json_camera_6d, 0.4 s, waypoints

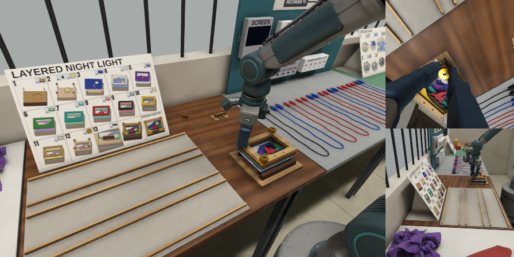R 164 29 691, 0 73 68, 33 -65 69, 22. Base. Camera 503, 5 -81 -59
{"arm": {"position": [0.164, 0.029, 0.691], "rotation": [-0.945, -0.219, 0.241, 0.326, -0.647, 0.690], "gripper": 0.022}, "base": [0.000, 0.000, 0.000]}

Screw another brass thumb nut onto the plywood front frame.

{"arm": {"position": [0.168, 0.030, 0.690], "rotation": [-0.769, -0.393, 0.504, 0.636, -0.541, 0.550], "gripper": 0.000}, "base": [0.000, 0.000, 0.000]}
